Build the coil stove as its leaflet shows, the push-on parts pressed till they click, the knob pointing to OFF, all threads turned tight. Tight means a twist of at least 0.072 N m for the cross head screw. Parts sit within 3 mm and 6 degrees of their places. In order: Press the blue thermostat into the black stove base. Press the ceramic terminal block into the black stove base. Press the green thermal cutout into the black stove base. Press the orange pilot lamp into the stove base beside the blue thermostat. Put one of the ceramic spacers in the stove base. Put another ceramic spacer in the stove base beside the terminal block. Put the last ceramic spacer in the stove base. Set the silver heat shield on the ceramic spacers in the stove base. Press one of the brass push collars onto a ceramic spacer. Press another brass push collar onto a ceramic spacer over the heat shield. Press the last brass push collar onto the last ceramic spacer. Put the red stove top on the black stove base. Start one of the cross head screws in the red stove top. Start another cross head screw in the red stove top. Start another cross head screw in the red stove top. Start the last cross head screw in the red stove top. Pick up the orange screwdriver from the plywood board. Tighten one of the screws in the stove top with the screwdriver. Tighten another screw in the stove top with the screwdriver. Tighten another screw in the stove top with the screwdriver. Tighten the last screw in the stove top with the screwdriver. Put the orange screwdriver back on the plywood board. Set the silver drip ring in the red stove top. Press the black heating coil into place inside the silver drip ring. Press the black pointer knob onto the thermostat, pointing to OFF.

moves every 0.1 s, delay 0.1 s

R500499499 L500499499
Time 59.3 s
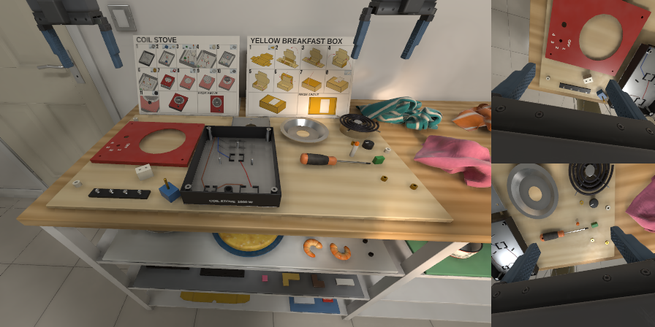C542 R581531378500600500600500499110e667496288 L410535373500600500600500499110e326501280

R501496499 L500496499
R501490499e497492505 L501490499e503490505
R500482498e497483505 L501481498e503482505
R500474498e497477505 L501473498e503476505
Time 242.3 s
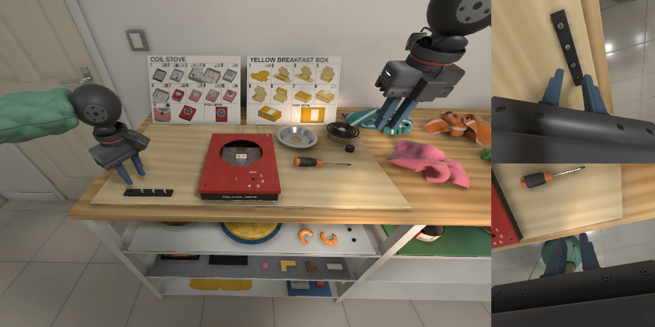C542 R578557343500599514600500498021e685521272 L422604346500600500449500414029e314545280

L500528499
L500524499
L500517499
L500508499
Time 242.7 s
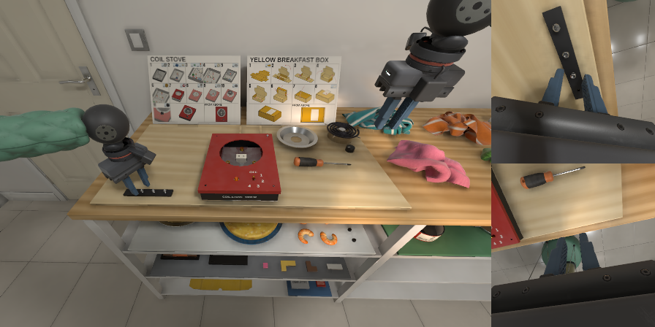C542 R578557343500599514600500498021e685521272 L422614346500600500449500414029e314549281

hold
hold
L500498499500500500477
hold
hold
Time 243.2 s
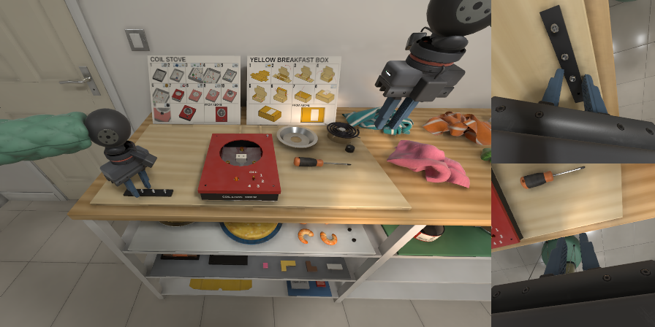C542 R578557343500599514600500498021e685521272 L422615346500600500449500414029e314549281

hold
hold
hold
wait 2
L500491499e503493504
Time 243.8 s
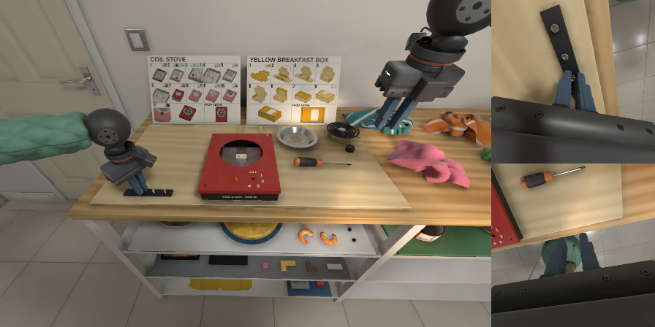C542 R578557343500599514600500498021e685521272 L422615346500600500449500414008e314549281

L500481499e501491502
L500468499
L501459499500499500500
L506457499500496500500
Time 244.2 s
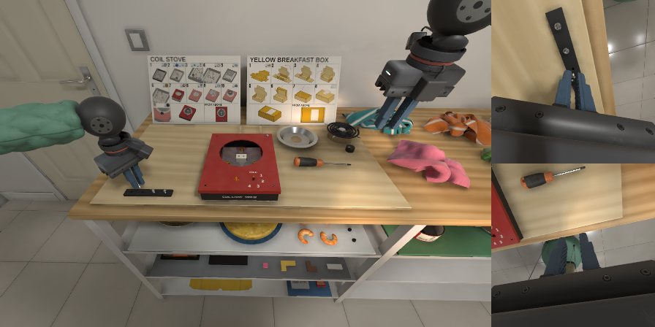C542 R578557343500599514600500498021e685521272 L422603346500600500449500414008e314545280

L513462499500491500500
L523475498500479500500e514482525
L531487497500466500500
L537494497500458500500
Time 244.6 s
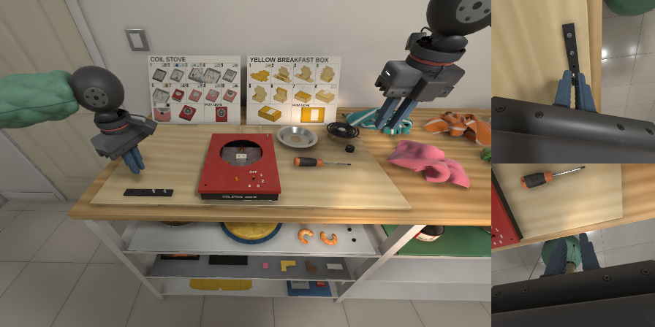C542 R578557344500599514600500498021e685521272 L431592345500600500476500403008e318538288

L541498497500455500500
L543499497500455500500e527484543
L543499496500454500500e531482543
L543498496500454499500e533483541
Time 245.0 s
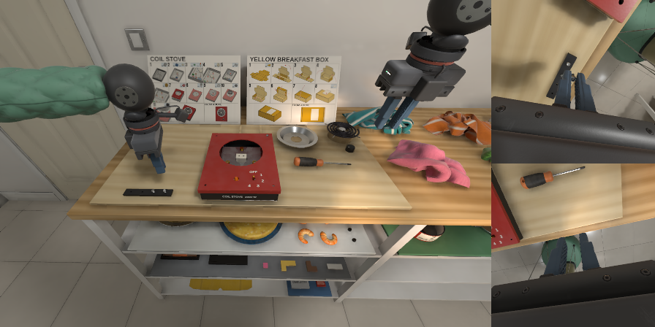C542 R578557343500599514600500498021e685521272 L448592344500600500539501408008e329531304

L543499496500454499500e534484540
L543499497500454499500e536484539
L543499497500453500500e539484539
L545498497500452499500e541482537
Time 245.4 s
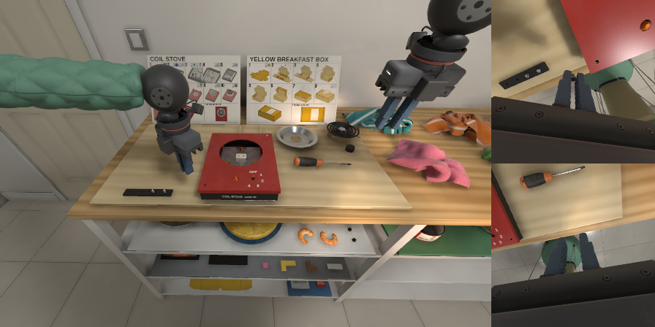C542 R578557343500599514600500498021e685521272 L466592343500600500588501453008e343524320

L544499496500452499500e542483534
L545498496500451499500e545483533
L545499496500451500500e547483532
L545499496500451500500e549482529
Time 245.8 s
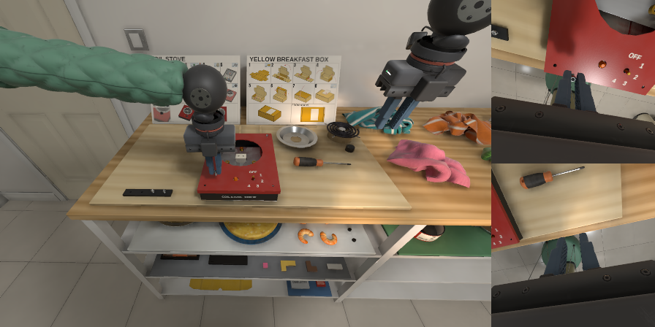C542 R577557343500599514600500498021e684521272 L485592342499600500598501521008e362515334

L545499496500451499500e549483525
L545498496501450499500e550483523
L545498496501450499500e552483521
L543499497500453500500e550484518
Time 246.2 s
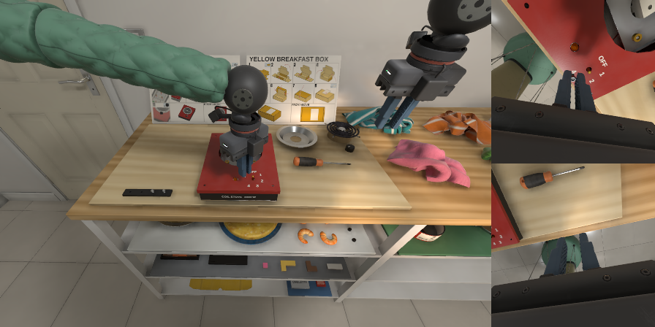C542 R577557343500599514600500498021e684521272 L504592341499600500560500580008e382506343

L533499497500462499500e540486511
L518499498500478499500e523491505
L506498498500489499500e512493501
L504499497500493500500e518472493
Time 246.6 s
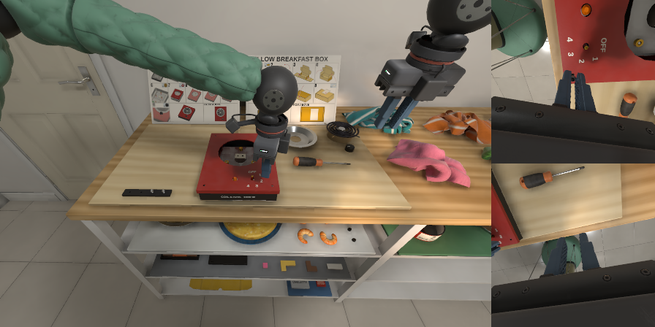C542 R577557343500599514600500498021e683521272 L514592340500600500526501596008e393500345

L505499496500494500500e531444480
L505498498501493500500e538431470
L504498500501493500500e534443472
L503498500500493500500e530459478
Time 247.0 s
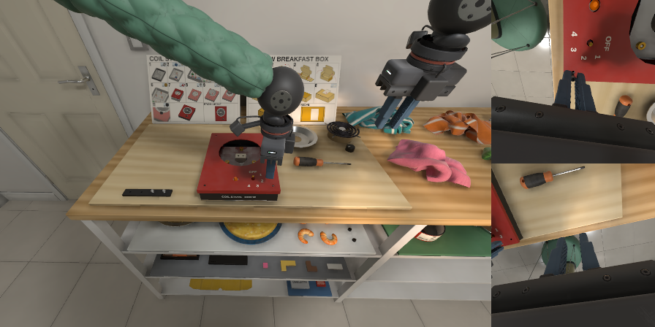C542 R577557343500599514600500498021e684521272 L516592340499600500517500599008e407474334

L503501500500494499500e528471484
L504505500500496499500e528482492
L505506499500498500500e524491498
Le515499502
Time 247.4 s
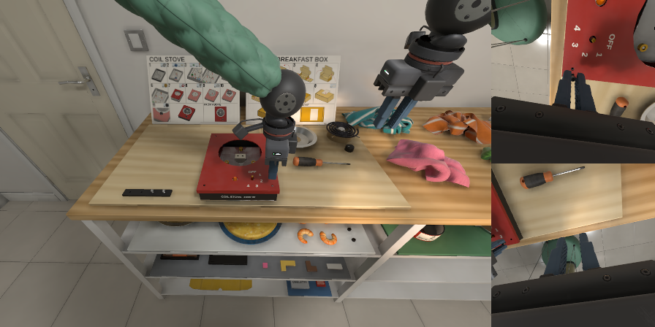C542 R577557343500599514600500498021e683520273 L519594340500600500510500599008e417464328

L501500499
hold
hold
hold
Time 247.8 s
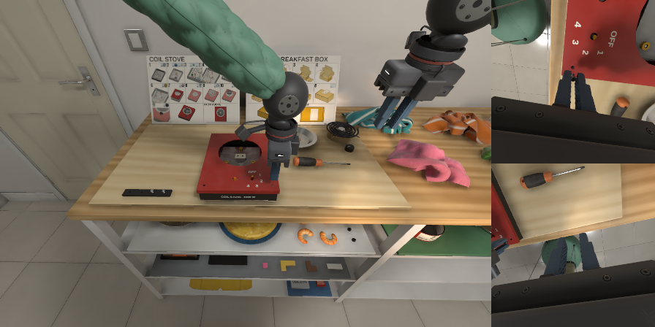C542 R577557343500599514600500498021e683521272 L519594340500600500510500599008e418464328

hold
L498499498
hold
hold
hold
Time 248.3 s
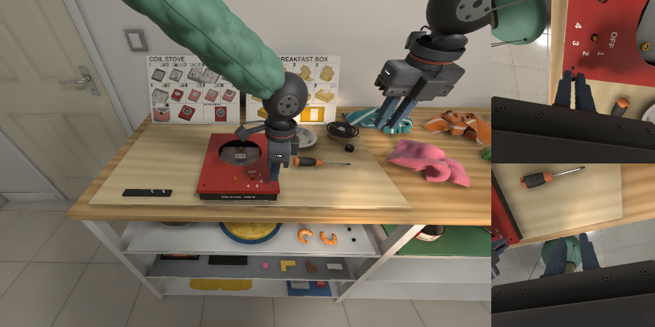C542 R577557343500599514600500498021e683521272 L519594340500600500510500599008e418464328

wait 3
L498504499
L498510499e510503505
L498512499e513502504
L499510499e513502504
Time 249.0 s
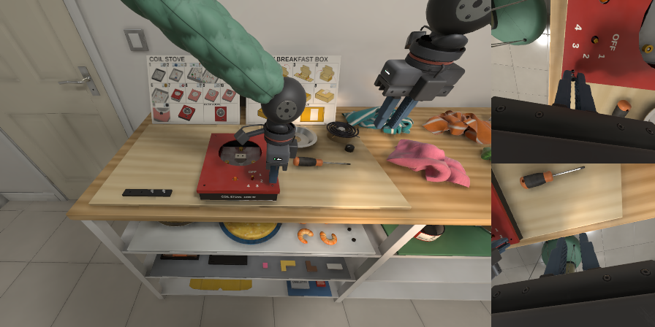C542 R577557343500599514600500498021e683521272 L518598340500600500510500599008e420463328

L499508499e511503505
L499507499e510503505
L499504499
hold
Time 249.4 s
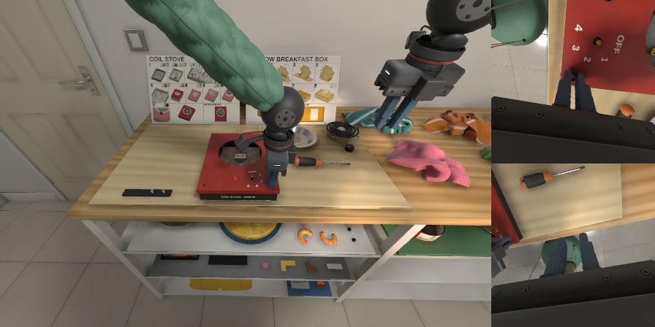C542 R577557343500599514600500498021e683521272 L518601340499600500510500599008e423463328

hold
L499500499
L499501499
L499502499
L499501499500503499500e503505505
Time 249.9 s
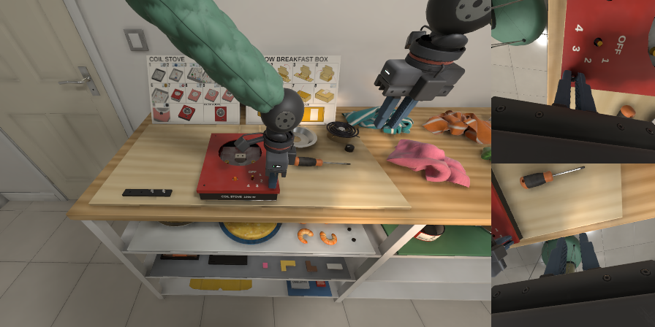C542 R577557343500599514600500498021e683521272 L518602340500600500510500599008e424463328

L499500499500523499500e493515512
L499500500501544500500
L499500500501555500500
L499500500500558500500e479536525
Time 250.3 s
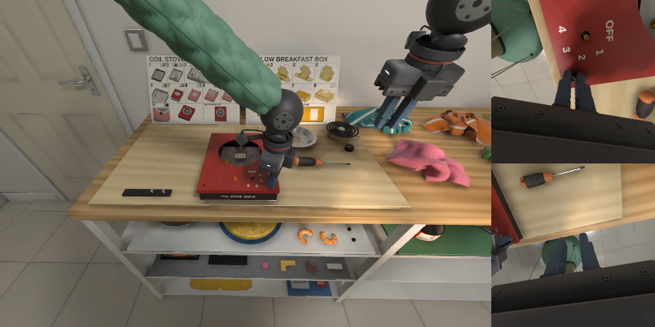C542 R577557343500599514600500498021e683520273 L518602340500600500558500582008e417471334

L499500500500559500500
L500500500500559500500e484534521
L500500499500559500500e486533519
L500500499500558500500e488531517
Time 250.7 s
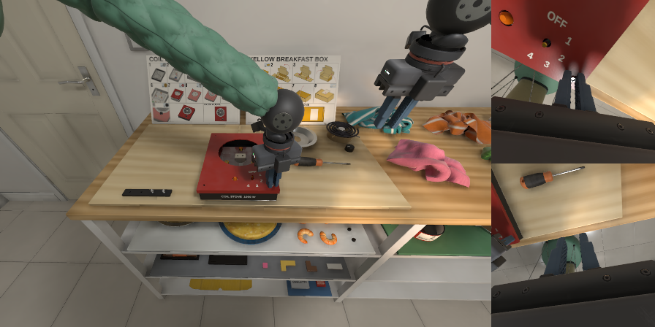C542 R577557343500599514600500498021e683520272 L519602340500600500599500511008e410483341

L500500499500559500500e489531516
L499500499500558500500e490529515
L499500499500559500500e491528514
L499500499500558500500
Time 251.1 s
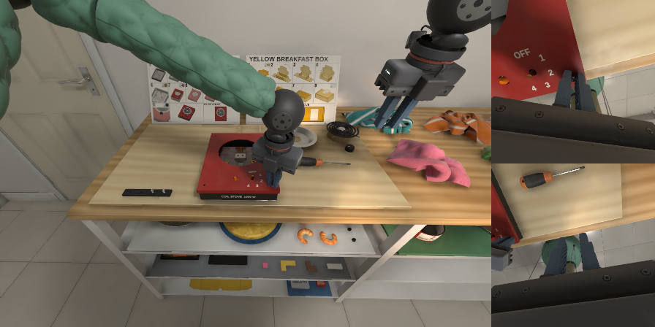C542 R577557343500599514600500498021e683521272 L519602340500600500574500433008e405493345

L499500499500558500500e493527511
L499500499500558500500e495524510
L499500499500557500500
L499500499500558500500e496523509
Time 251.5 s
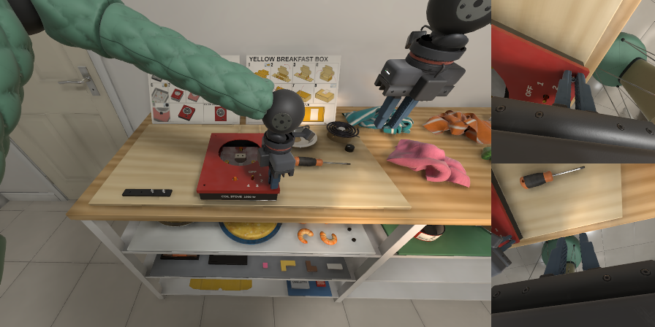C542 R577557343500599514600500498021e683521272 L519602340500600500500500400008e401502349

L499500499500558500500
L499500499500557500500e497522508
L498500499500558500500e497520507
L498500499500559500500
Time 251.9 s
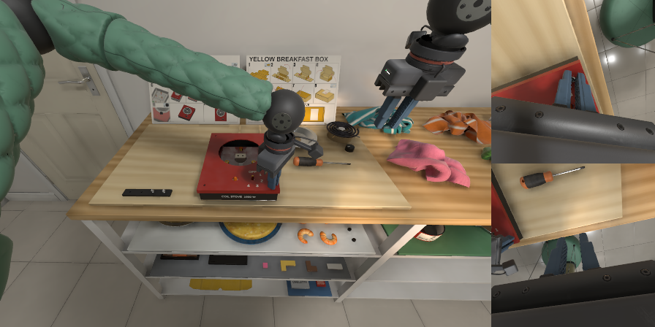C542 R577557343500599514600500498021e684521272 L519602340500600500426500432008e399509351

L498500499500559500500e497519506
L498500499501559500500
L498500499501559499500e498518505
L498500499500558500500
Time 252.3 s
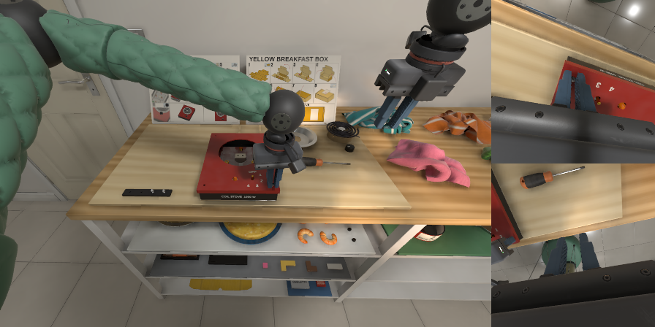C542 R577557343500599514600500498021e683521272 L519602340500600500401500511008e397516353

L498500500500558500500e499518505
L498500500500555500500
L499500500500535500500
L499499499500513500500
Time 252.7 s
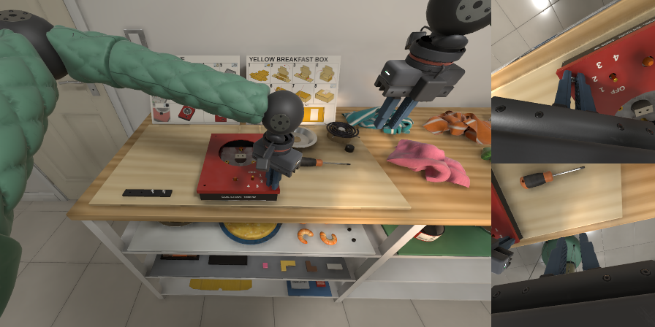C542 R577557343500599514600500498021e684521272 L518603340500600500431500572008e396521354

L499499499500503500500
hold
hold
L499499499500500500508
hold
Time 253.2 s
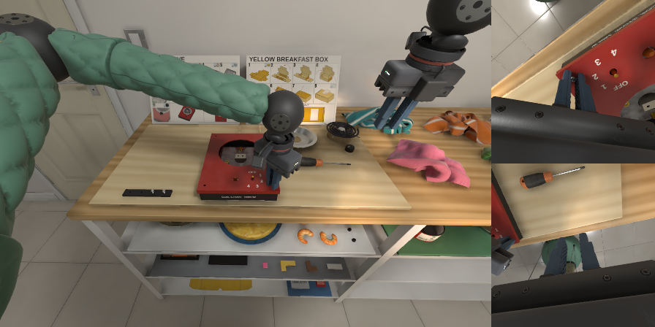C542 R577557343500599514600500498021e684521272 L519603340500600500433500574008e396522354

hold
hold
L499499499
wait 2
L499491499e501496499
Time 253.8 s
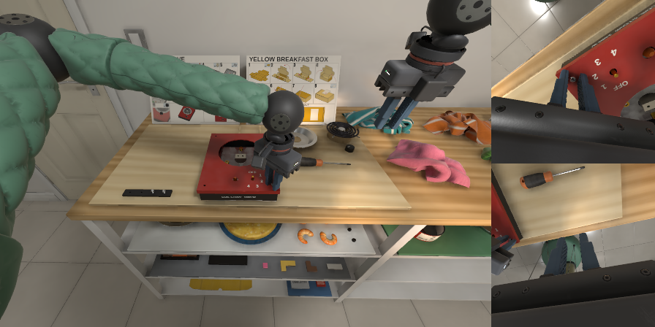C542 R577557343500599514600500498021e684521272 L519603340500600500433500574016e396522354

L497484499500499500500e498491497
L488480500501493500500
L475482500501486500504
L458487502500476499500
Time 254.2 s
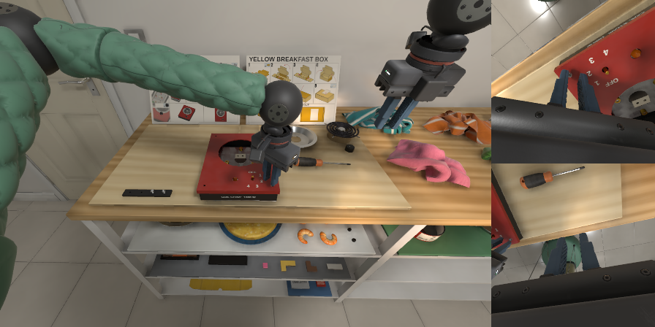C542 R577557343500599514600500498021e683521272 L514596340499600500426499567016e390517350

L445494503500468499507e446499474
L439498503500464500500e444499469
L439499503500463501503e445501467
L440499503500463501500e444504464
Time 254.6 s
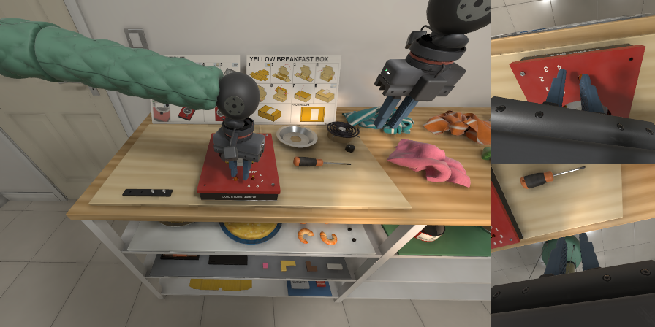C542 R577557343500599514600500498021e684521272 L490595342500600500403500523026e367516337

L440499503500464500500e445506460
L438499503500463500500e445510456
L437498503500463500503e448512453
L437499503499463501500e451514452
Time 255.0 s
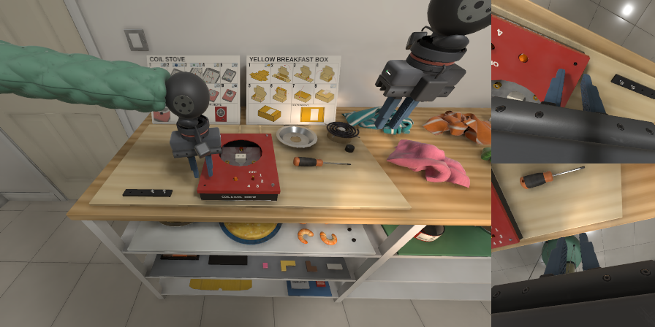C542 R577557343500599514600500498021e684521272 L465595343501600500404501470029e343519318

L438499503500463501500e455516451
L440499503500464501500e458517450
L442499503500465500500e464520451
L453502502500471500500e473519461
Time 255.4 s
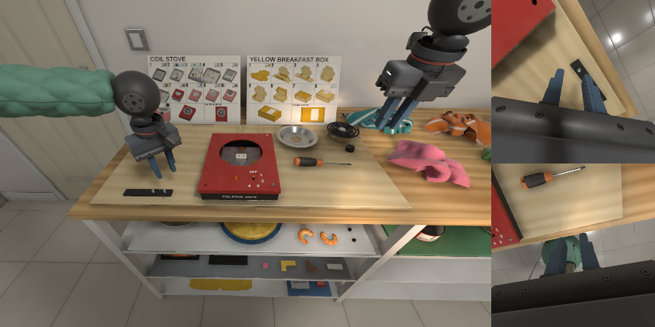C542 R578557343500599514600500498021e685521272 L440595345501600500432500427029e325526296

L464506502500478501500e482515473
L480511501500488501500e492508488
L492514501e498507499
L500509499
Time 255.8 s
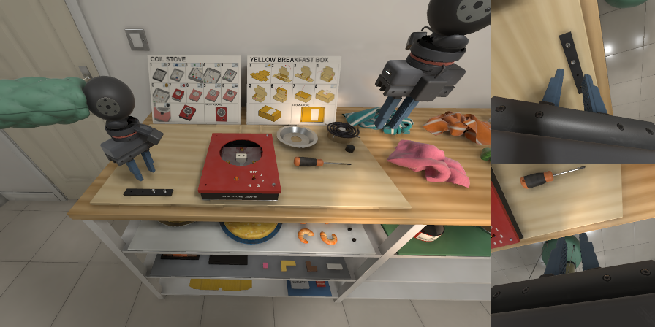C542 R578557344500599514600500498021e685521272 L430599346500600500449500414029e319531287

hold
hold
hold
hold
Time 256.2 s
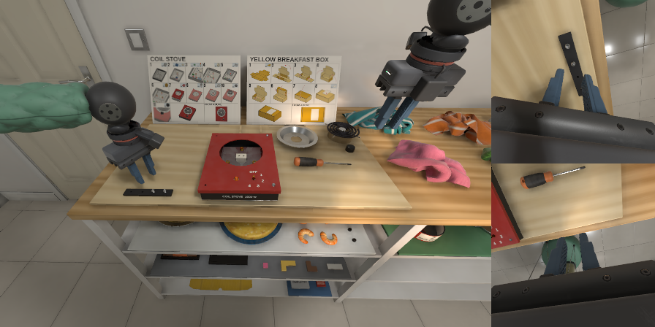C542 R578557343500599514600500498021e685521272 L430600346500600500449500414029e319532287

hold
L500499500
L501499500
hold
hold
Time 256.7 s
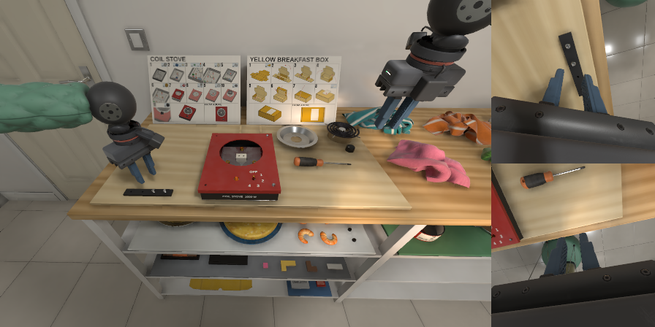C542 R578557343500599514600500498021e685521272 L431600346500600500449500414029e319532288

hold
L500507498
L499516498
L499524499
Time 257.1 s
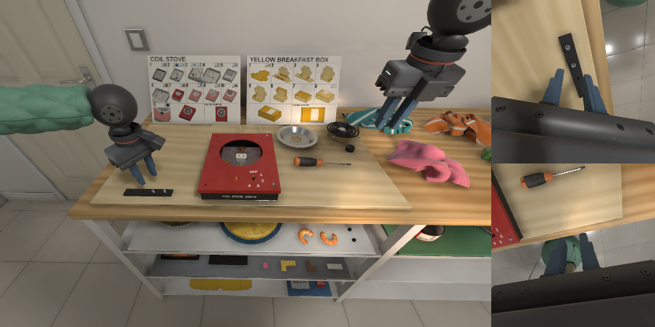C542 R578557343500599514600500498021e685521272 L430604346500600500449500414029e319533288

L499528499
L500525499e504506509
L500517499
L500507499
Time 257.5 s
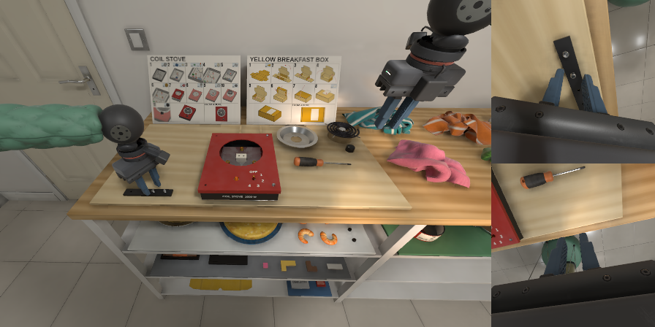C542 R578557343500599514600500498021e685521272 L430614346500600500449500414029e320536290

hold
hold
L500499499500500500478
hold
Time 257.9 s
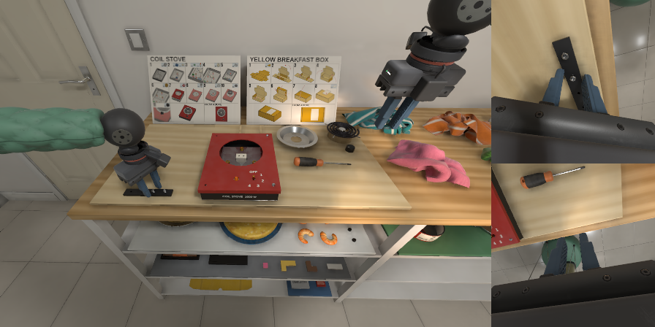C542 R578557343500599514600500498021e685521272 L430615346500600500449500414029e320536290

hold
hold
hold
hold
L500498499500500500497
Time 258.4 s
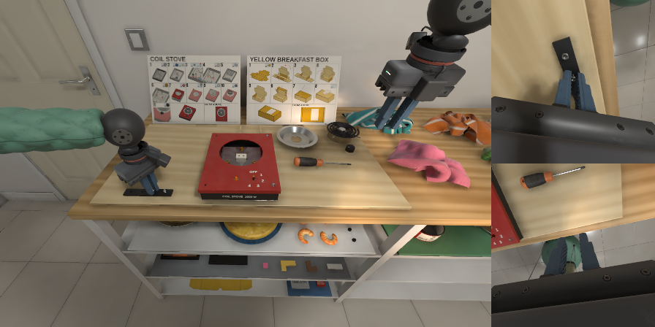C542 R578557343500599514600500498021e685521272 L430615346500600500449500414008e320536290

hold
hold
hold
L500491499
L500480499
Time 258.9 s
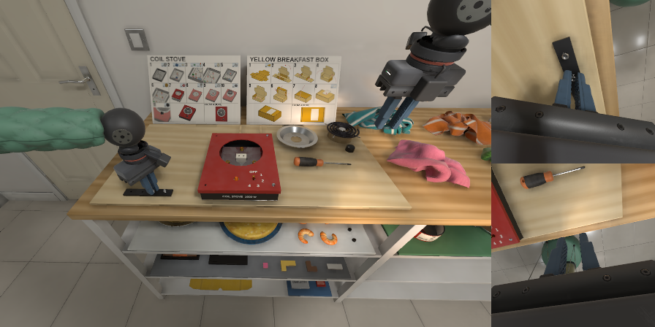C542 R578557343500599514600500498021e685521272 L430613346500600500449500414007e320536290

L500467499
L500457500e502485498
L503458504500495500500e505482503
L508464509500488500500e509482511
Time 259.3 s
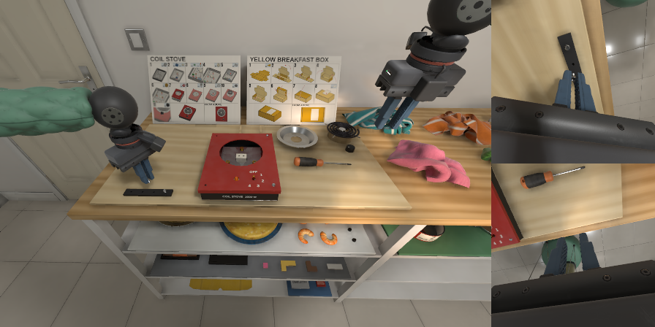C542 R578557343500599514600500498021e685521272 L431598347500600500451500413007e320531288

L511477514500474500500e513484518
L514486518500461500500e516485523
L517495522500452500500e520485528
L519498525500448500500e523485531
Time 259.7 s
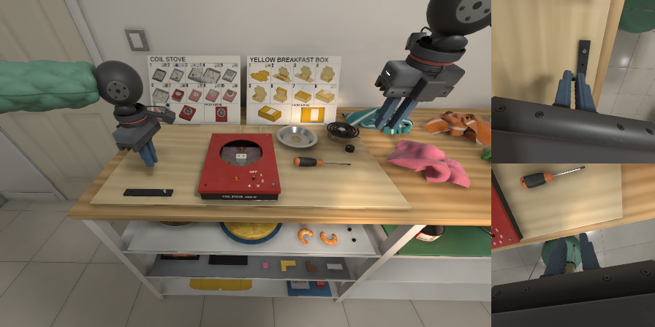C542 R578557343500599514600500498021e685521272 L436592354500600500499500400007e325524295

L521499527500446500500e524485532
L521499527500445500500e526485532
L520499527500446500500e526486530
L521498528501444500500e527486529
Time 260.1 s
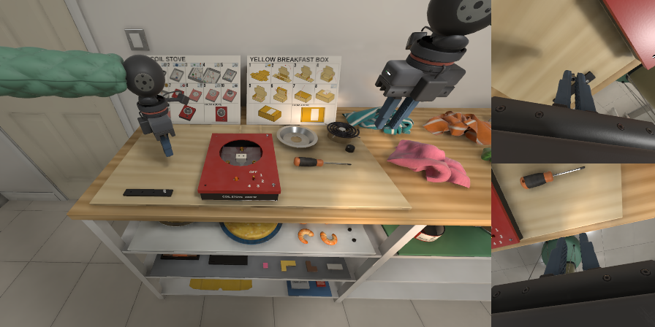C542 R578557343500599514600500498021e685521272 L445592366500600499570500428007e335517307

L521498528501444500500e528486528
L521499527501445500500e529486527
L521499527500446500500e529487526
L520498527500446500500e529488525
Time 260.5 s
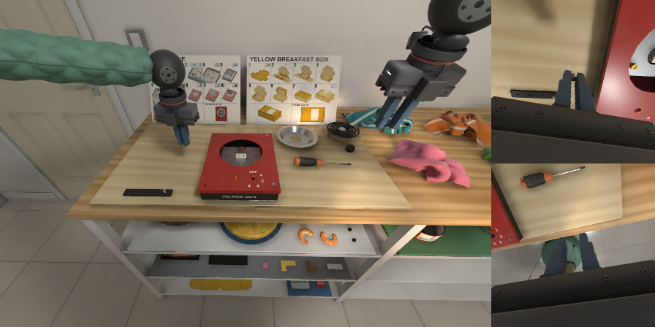C542 R578557343500599514600500498021e684521272 L454592377500600499600500499007e346511317

L520498528501445500500e531487525
L520498528501445500500e531487523
L520499527501445500500e533488523
L520499528501445500500e534488522
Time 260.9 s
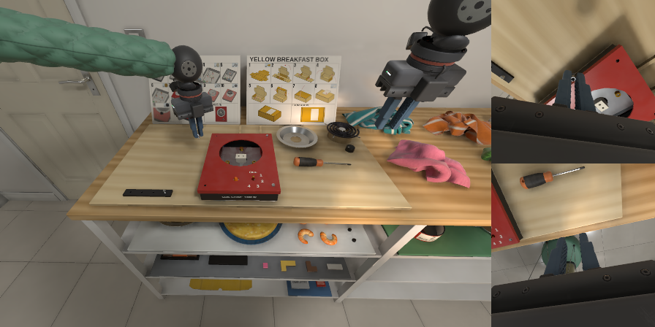C542 R578557343500599514600500498021e684521272 L463592390499600500570501572007e358505326

L519499525501449499500e533489520
L517499523501452499500e531491518
L512499517500459500500e526493514
L508499513500467500500e521496512
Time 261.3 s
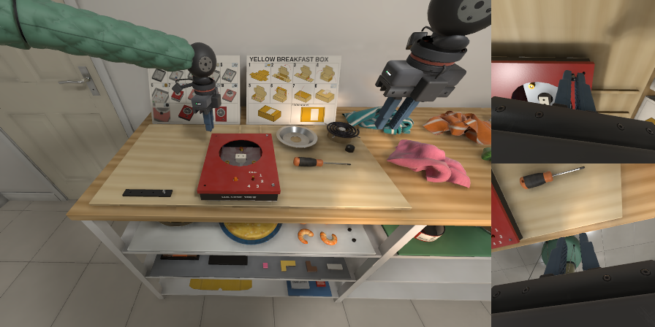C542 R577557343500599514600500498021e684521271 L470592400500600500508500600007e370499331

L506503508501480500500
L505506507501491500500
L502505503
L500501501
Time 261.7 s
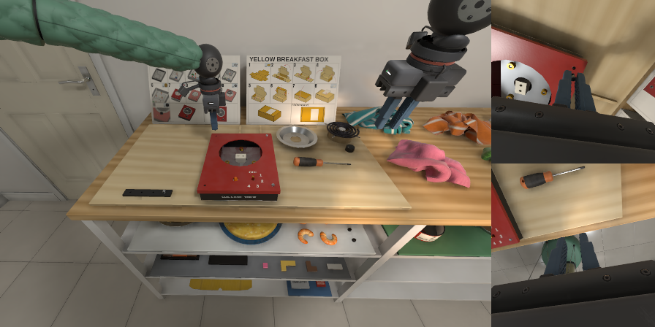C542 R577557343500599514600500498021e684521272 L472594403500600500489500599007e373499334

L499499499
hold
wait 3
L498499499
hold
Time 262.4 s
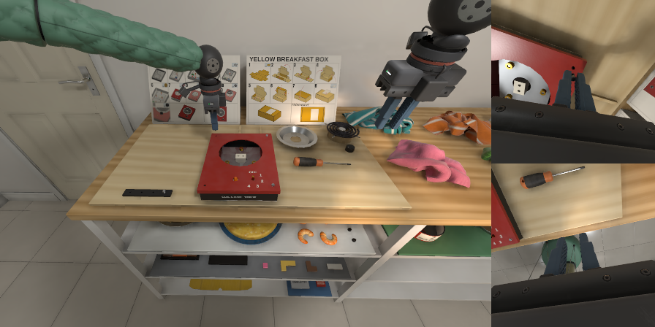C542 R577557343500599514600500498021e684521271 L472594403500600500490500599007e373499334

L498498498
hold
hold
hold
